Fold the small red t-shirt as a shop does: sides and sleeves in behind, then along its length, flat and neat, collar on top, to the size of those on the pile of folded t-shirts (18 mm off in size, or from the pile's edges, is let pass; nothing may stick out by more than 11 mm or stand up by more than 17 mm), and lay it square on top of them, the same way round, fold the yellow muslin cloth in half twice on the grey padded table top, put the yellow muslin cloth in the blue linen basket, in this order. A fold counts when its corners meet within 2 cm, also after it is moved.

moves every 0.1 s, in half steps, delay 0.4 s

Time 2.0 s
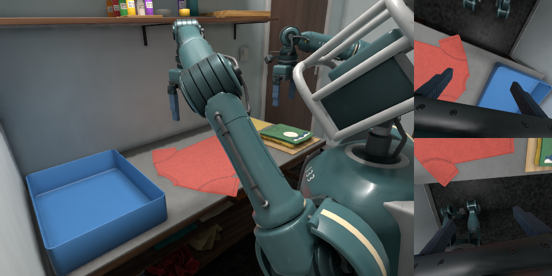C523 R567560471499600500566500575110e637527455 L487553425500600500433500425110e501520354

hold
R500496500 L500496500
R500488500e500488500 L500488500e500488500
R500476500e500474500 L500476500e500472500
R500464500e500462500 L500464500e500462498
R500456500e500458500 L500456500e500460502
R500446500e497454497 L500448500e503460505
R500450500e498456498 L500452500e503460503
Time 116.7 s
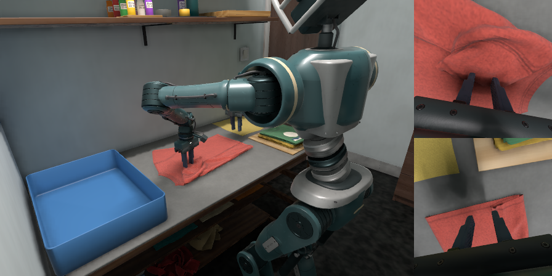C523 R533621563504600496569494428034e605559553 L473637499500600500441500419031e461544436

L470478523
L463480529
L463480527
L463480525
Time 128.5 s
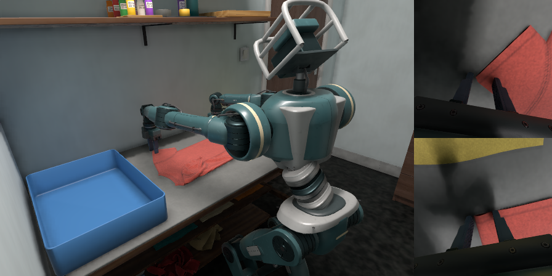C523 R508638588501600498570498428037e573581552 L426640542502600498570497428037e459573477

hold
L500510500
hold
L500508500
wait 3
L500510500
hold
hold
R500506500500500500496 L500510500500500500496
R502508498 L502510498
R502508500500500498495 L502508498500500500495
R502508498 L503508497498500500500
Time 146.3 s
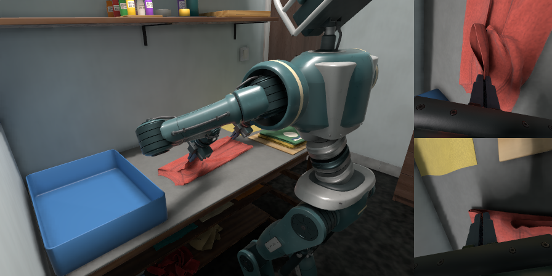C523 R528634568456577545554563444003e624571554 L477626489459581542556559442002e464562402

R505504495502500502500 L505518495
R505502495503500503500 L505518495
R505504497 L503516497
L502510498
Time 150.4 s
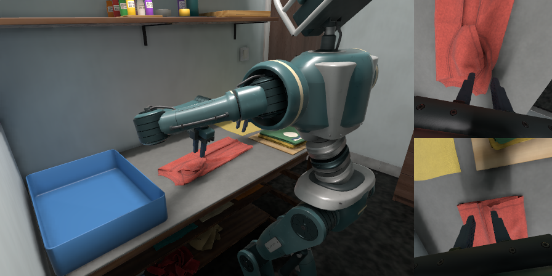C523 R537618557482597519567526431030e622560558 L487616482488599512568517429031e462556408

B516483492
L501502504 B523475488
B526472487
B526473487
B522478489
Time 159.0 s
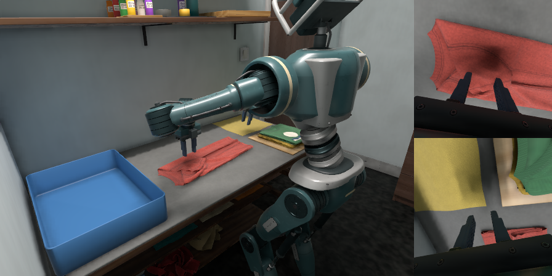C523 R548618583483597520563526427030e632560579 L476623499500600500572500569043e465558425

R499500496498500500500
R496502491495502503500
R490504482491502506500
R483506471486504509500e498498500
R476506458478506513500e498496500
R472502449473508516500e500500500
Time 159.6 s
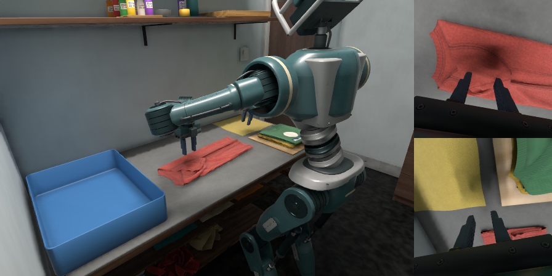C523 R547618582483597519563526427030e632560579 L476622499501600500572500569043e465557425

R468500442467510518500e500502500
R463494435461514519500e500506498
R457486428456518522500e500506498
R454480422450522524500e500506498
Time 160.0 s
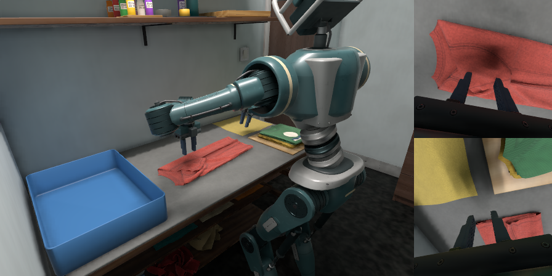C523 R543619575475597507558520421030e632560579 L476622499501600500572500569043e465557425

R452470423446526523500e500506498
R449458428441530522500e500506498
R446446434435534521500e500508498
R444436445431540520500e502508498
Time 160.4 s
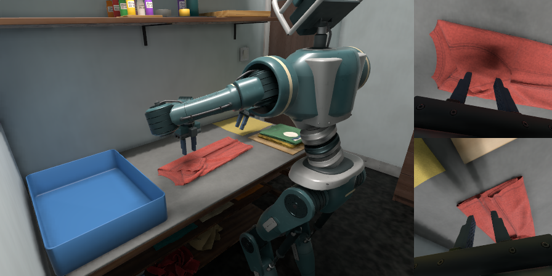C523 R535617560460590481547502412030e632561578 L476622499501600500572500569043e465557425

R444428460426544517500e502508498
R444426478423548513500e500508498
R443428501420552510500e500508498
R445432521417556507500e499510496
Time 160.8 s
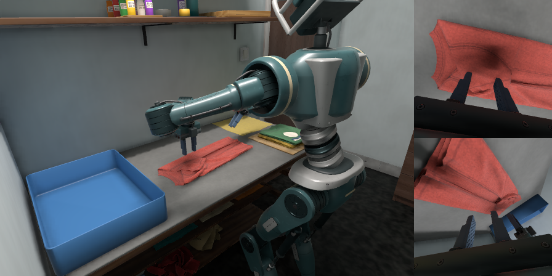C523 R523607544440566456527465411030e631563578 L476622499501600500572500569043e465557425

R452440542415560503500e501510496
R458454559414562499500e499510496
R467472571413564495500
R477488579412564491500
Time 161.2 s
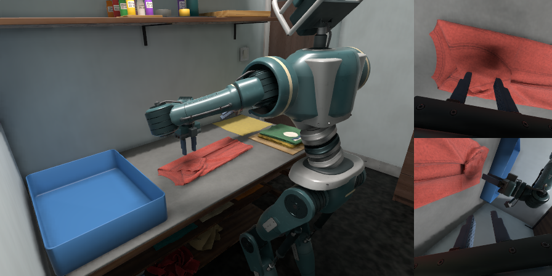C523 R511591541417531453503420441030e631564578 L476622499501600500572500569043e465557425

R487506579413564487500e494504499
R497520575414562485500e491506498
R508536564416560482500e489502498
R518548551417560480500e487500499
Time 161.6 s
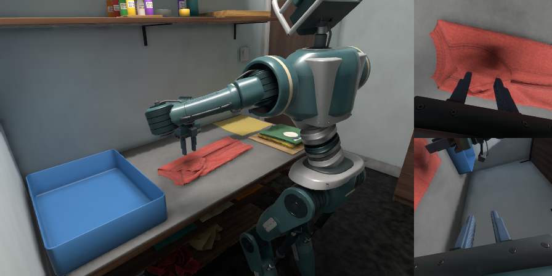C523 R503582555402511483487401507030e631565577 L476622499501600500572500569043e465557425

R528556533423558479500e486496501
R537560516424556474500e486494501
R543560500430552471500e486492501
R550560486438548469500e486492501
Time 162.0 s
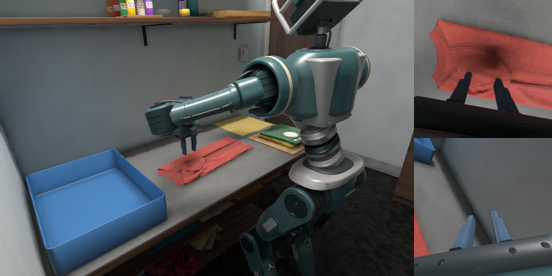C523 R503588570405525517495429571030e629566577 L476622499501600500572500569043e465557425

R557556473443546468500e486492501
R563550461449542464500e486492501
R565542454453538464500e486490501
R567534452459534464500e490494500
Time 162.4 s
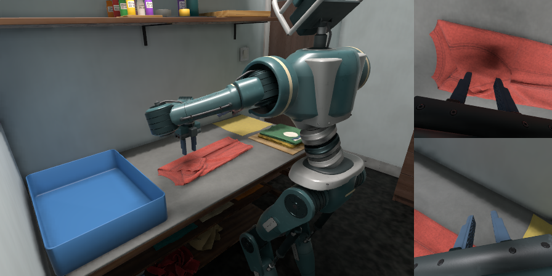C523 R511601573423557530520477595030e626565577 L476622499501600500572500569043e465557425

R567526452465530463500e487496499
R563518453471526463500e487498499
R561510453476522465500e488494501
R556504458479518470500e490494500
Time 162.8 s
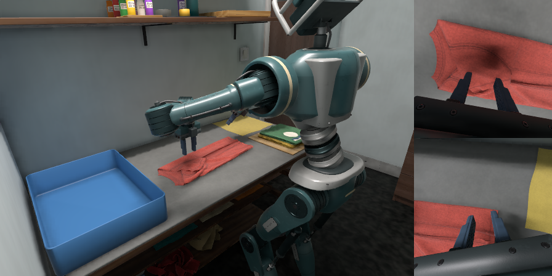C523 R525612564451584522547504588030e623563577 L476622499501600500572500569043e465557425

R551500464484516473500e492494500
R544498469486512476500
R535498476489508480500
R529496481492506483500
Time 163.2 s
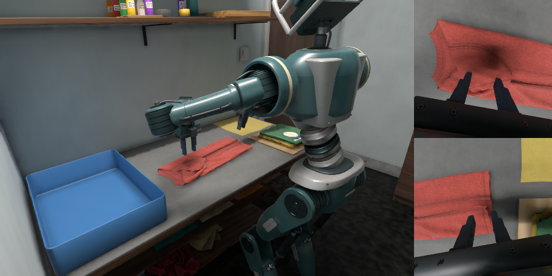C523 R539615554479597510564506577030e621562577 L476622499501600500572500569043e465557425

R520496487495504489500
R509498494499502494500
hold
R500500500
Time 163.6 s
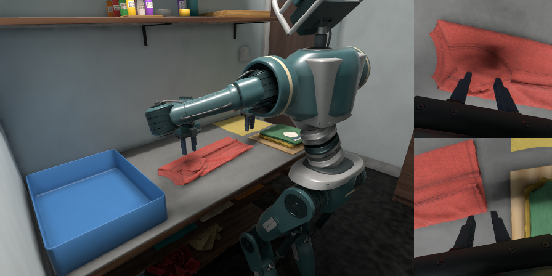C523 R548615547496600501571502571030e620562577 L476622499501600500572500569043e465557425

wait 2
R500502500498500500500 L517500529
R500506500 L536500559
R500510500 L543500572
R500510500500500500503 L541500571500500502500
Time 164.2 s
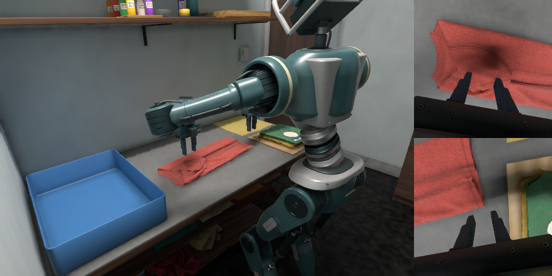C523 R550615546500600500572500570030e619562577 L476622499501600500572500569043e465557425

R500510500 L542498568
R500510500498500502500 L542500568
R500512500 L540500569498500502500
R500512500 L540500569e520508580
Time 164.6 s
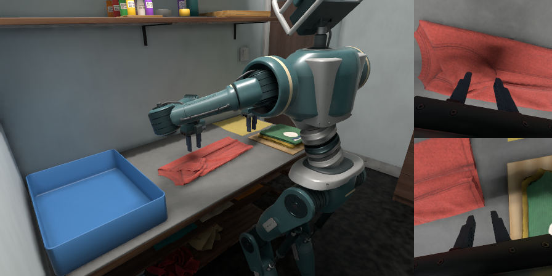C523 R550616546500600499572501570030e620562577 L482622510501600500572500569043e465561436

R500512498498500500500 L543500570e522500577
R500512498498500502503 L542500568e527502574
R500514500498500502500 L542500568
R500514500 L540498569500498500500
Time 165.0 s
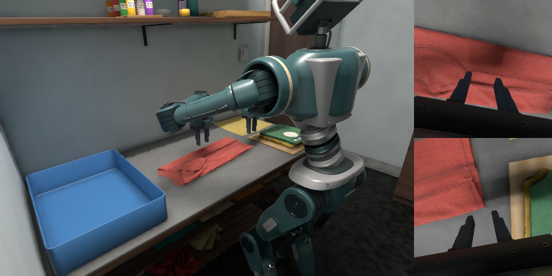C523 R550618546499600499572502569033e621564577 L491622525499600499572501569043e468565453

R500514500 L540500569
R500514500498500500500 L542500568500500502500
R500512498498500502500 L542500568
R500512500498500502503 L540500567
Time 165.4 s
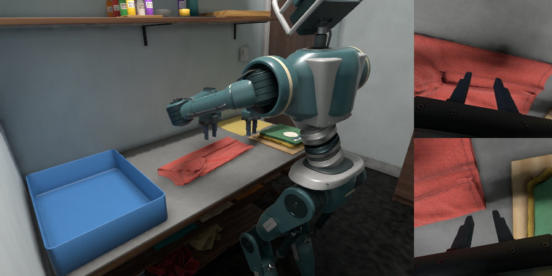C523 R550621546498600498572503569036e621565576 L500622540499600498572502569043e474566470

R500512500 L534508552498500500500
R500512500498500500504 L528514535498500502500
R500512498 L527518527
R500512500498500502500 L528520524500500502500
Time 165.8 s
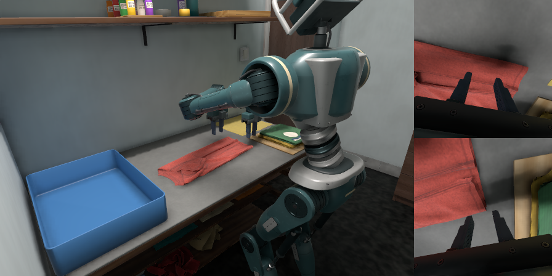C523 R550624546497600497572504569036e622567576 L509621555498600498572503570043e484566486

R500510500 L529520526498500502500
R500508500 L527518527
R500508498 L527518527498500500500
R500506498 L524518523
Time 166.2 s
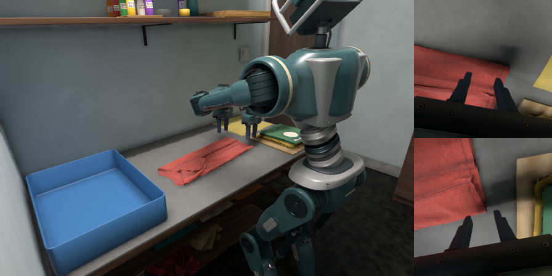C523 R550626546496600496572506569041e623568575 L516624564497600497572505570043e493566495

L516510515500500502500
R500502500
L500500500
hold
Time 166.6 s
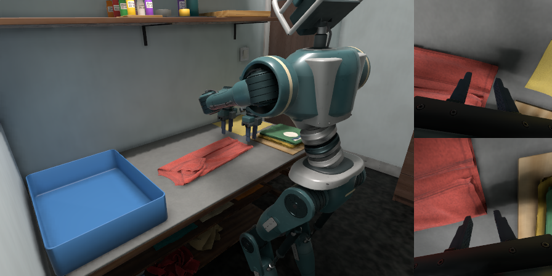C523 R550628546495600495572507569041e623569575 L522628570496600495571506570043e502566501

hold
R498504498 L498506500
R494510499 L496514501500500498497
R494514499 L497516503
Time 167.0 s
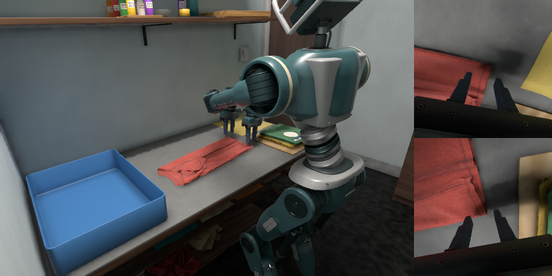C523 R550629546495600495572507569041e623569575 L524630572495600496571507570043e506566502

R494514501 L498516502
R494514499 L498516500500502500500
R492514500 L496516501
R496512499 L498514500
R500512500 L500512500
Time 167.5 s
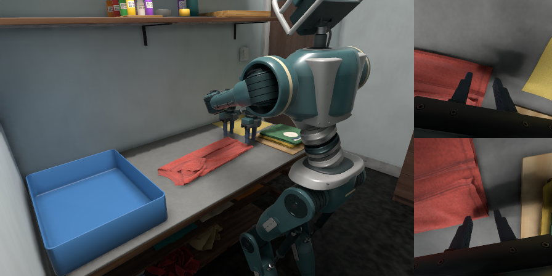C523 R549631545495600495572507569041e622570574 L524632572496600495571506570040e506567503

R500512500 L500512500
R500510500 L500512500
R500510500 L500512500
R500510500 L500510500
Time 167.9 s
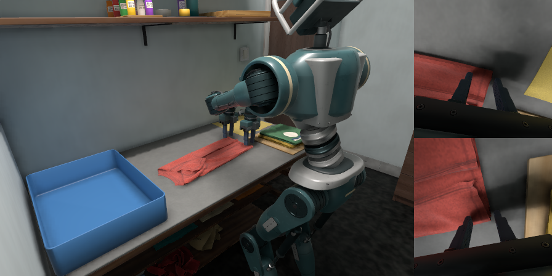C523 R548634545495600495572507569041e621572573 L523635572496600495572506569040e508568503

R500508500 L500508500
hold
hold
hold
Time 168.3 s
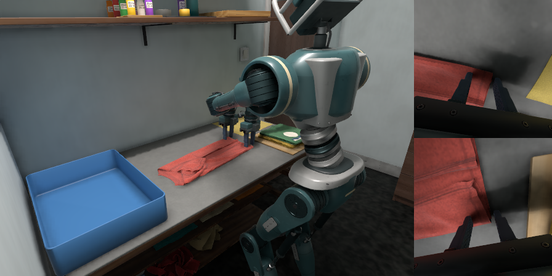C523 R548636545495600495572507569041e621573573 L523638572496600495572506569040e509569503

hold
L500500500
R500504500 L500504500
R500506500 L500506500
R500506500 L500508500
R500506500 L500506498
R500506500 L500506498
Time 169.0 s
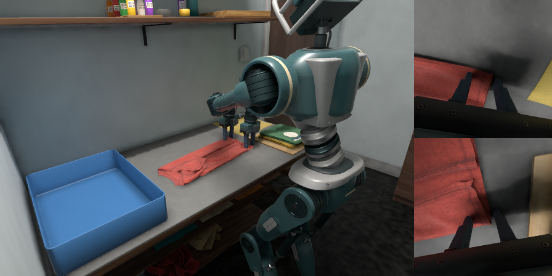C523 R548637545495600495572507569041e621573573 L523639572496600495572506569040e509570503

R500506500 L500508500
hold
R500506500
hold
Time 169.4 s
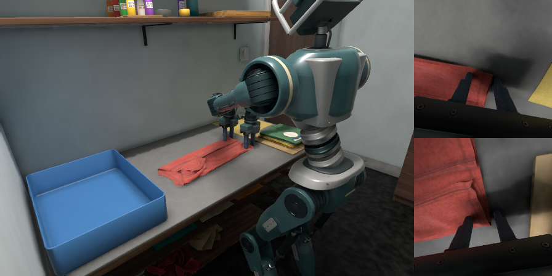C523 R547638545495600495572507569041e621574572 L523640572495600496572506569040e509570503

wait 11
R500506500502500500495 L500508498500500498496
R500506498 L497508497
R497506497500500498491 L497506497500500500493
L497508497
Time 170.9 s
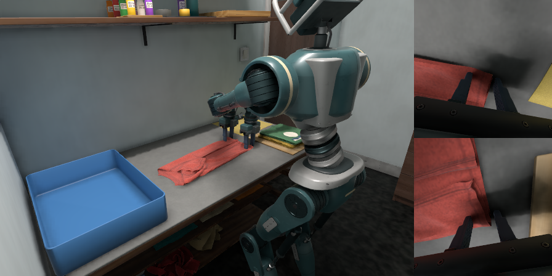C523 R547638545495600495572507569041e621574572 L523640572495600495572507569040e510570503

R500508500498500500496 L498508498500500500495
R498508498 L497506497498498500500
R500506498500500500495 L498506498498500500496
R497506497498500500500 L497506497498500500500
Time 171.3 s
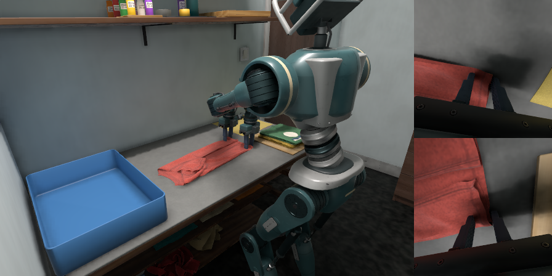C523 R547638545495600495572507569032e621574572 L523640572495600495572507569032e509570503

R498506498498502500496 L497508497498500500495
R497506497498502500500 L497508497
R497508497498500500495 L500506498498500500496
R497506497497500503500 L497506497498500502500
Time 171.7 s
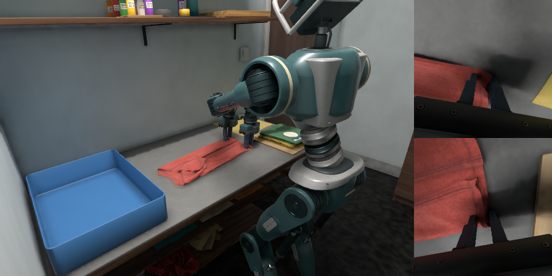C523 R546638544493600494571509569024e621574572 L522640571494600494572509569024e509570503

R500506498497500503495 L497508497498500502495
R497506497 L497506497497500503500
R497506497498500500496 L497506497496500501497
R497506495497500503500 L497508497498500500500
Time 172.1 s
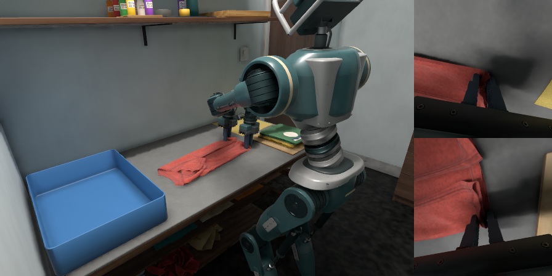C523 R545638544492599493572511569016e621575572 L521640570492599492572511569016e509570503

R497506495497500503500 L497508497498500502495
R497504495 L495506495498500502495
R497504497 L495508495
R497506497
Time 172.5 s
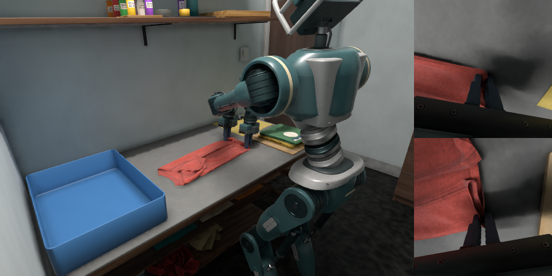C523 R545638543490599491571513569009e621575572 L521640570491599490571514569010e510569503

hold
L498508498500498500490
hold
hold
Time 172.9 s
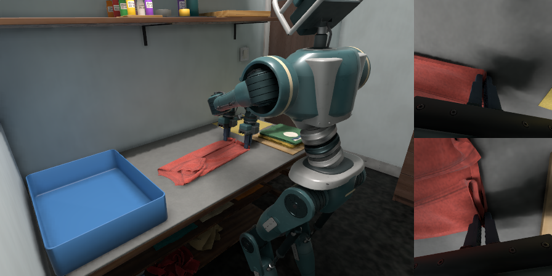C523 R544638543489599490571515568008e622575572 L520639569489599490572515568005e510569503

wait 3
R500502498 L498504498500500498500
R500498498 L498502498
R500496498500498498500 L498500498
R498492498500498498495 L498496498502500498500
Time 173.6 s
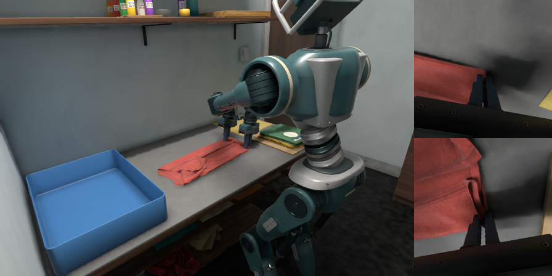C523 R544638542489599490571515569008e622575572 L520639569489599490571515569004e510569503

R496484499500500498500 L496486499
R496474499502500498500 L496476499502500498500
R497470497 L495472497504500499500
R495468495502500498500 L495470497504500499500
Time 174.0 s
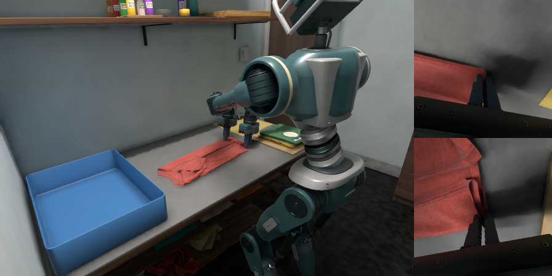C523 R544637542490599490571514569007e621575572 L520639569490599489571514569004e509569503

R495470497 L495470497502500498500
R496472499502500498500 L497472497
R500484498 L498482498
R500494498
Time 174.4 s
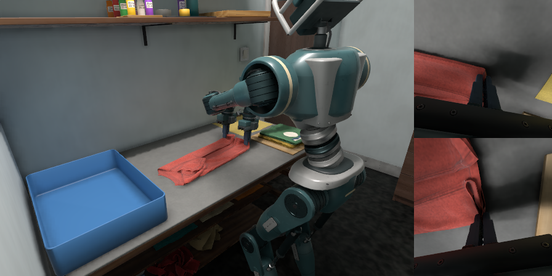C523 R544632542491599491571513569004e620573573 L519633568491599492572512569004e505568501

hold
hold
hold
R493484497503500497500 L497482495503500497500
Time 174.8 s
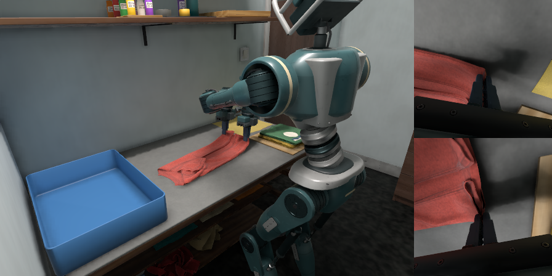C523 R543627541493599492571511569004e618571573 L519629568493599492572511569004e501566500

R488468492507502494500 L491466490507498494500
R485460489509502494500 L485460489508498492500
R487460489509500494500 L487460489506500492500
R487460489506500492500 L489458488507500494500
R485462489506500492500 L489460488507500494500
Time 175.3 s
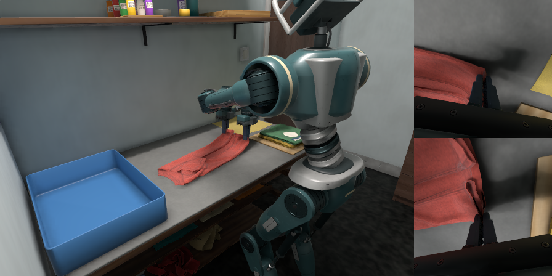C523 R542624541494600493571509569004e616570573 L518626567494600494572509569004e500565500

R482464486506500492500 L484464483508500492500
R479466480508500492500e452472488 L479466480508498490500
R477466479508500492500 L477466479508498490500
R479466478508500492500 L479466478508500492500
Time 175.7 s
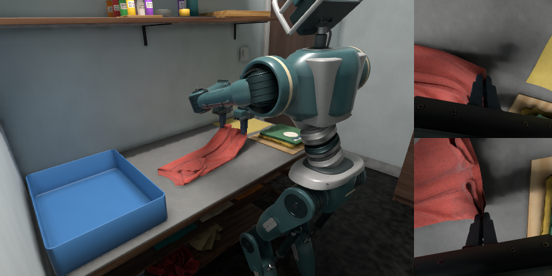C523 R539616538499600499572501569004e609566572 L515617564499600500572501570004e492563494

R479466480508500492500e451460482 L479468478508500492500
R479468480508500492500e453454482 L480470482506500492500
R485480489505500495500e471466488 L487480489505500495500
R495492497e491488496
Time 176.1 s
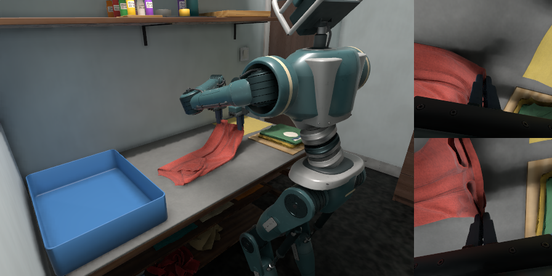C523 R535608534505600505572493569004e598560570 L511609560506600506571492570004e484561487

hold
hold
hold
hold
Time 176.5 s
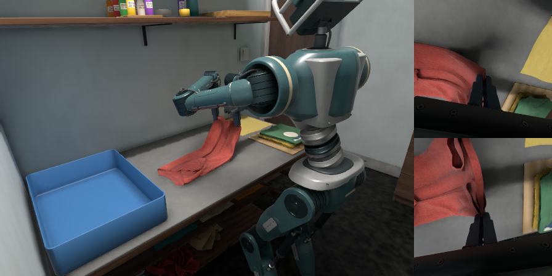C523 R532603530510599510571486569004e589552566 L508604557510599510571486569004e478560480

hold
B500501500
B499505500
B498510500
L500500498500500498500 B498514500
B497518500
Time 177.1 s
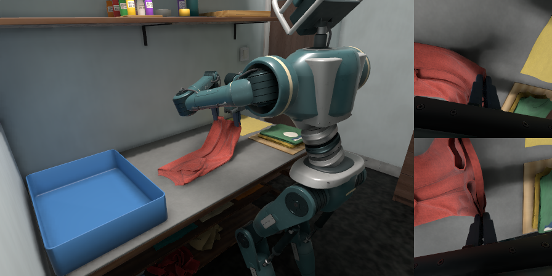C523 R532603531510599510571486569004e590553567 L508604557510599510571486569004e478560480

B496522500
B496526500
R500500498 B496528500
B495531500
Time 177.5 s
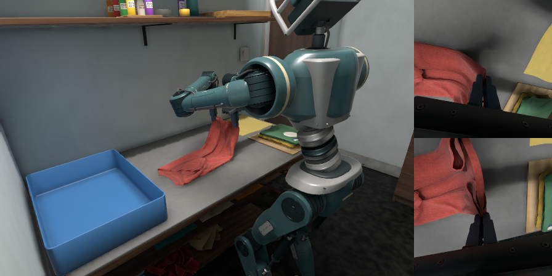C523 R528603527510599510571486569004e587553564 L504604553510599510571486569004e475560478

B495534501
B494536501
B494536500
B494537500
